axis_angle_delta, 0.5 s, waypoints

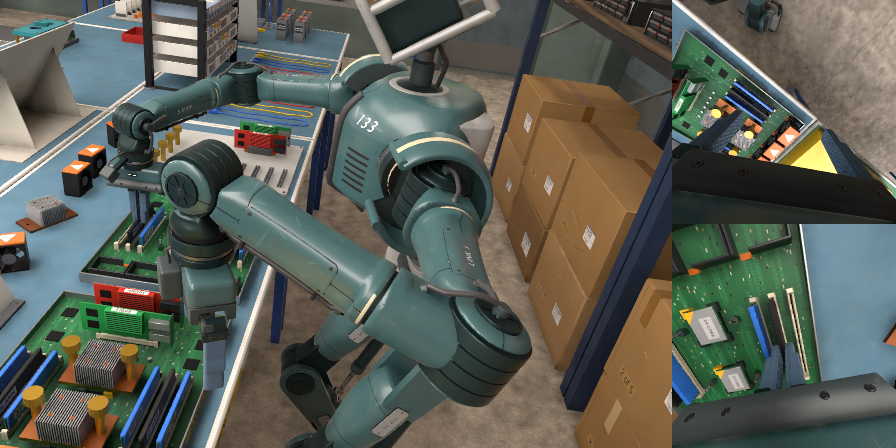R 522 -160 44, -1 0 -100, 98 -21 -1, 6. L 351 408 219, 0 0 -100, -26 97 0, 110. Base. Camera 312 913 679, -16 -85 -50, -99 12 12

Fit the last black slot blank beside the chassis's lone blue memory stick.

right position: 0.0 0.0 -1.5; gripper: 0.0
left position: 0.0 0.0 0.0
base: 0.0 0.0 0.0
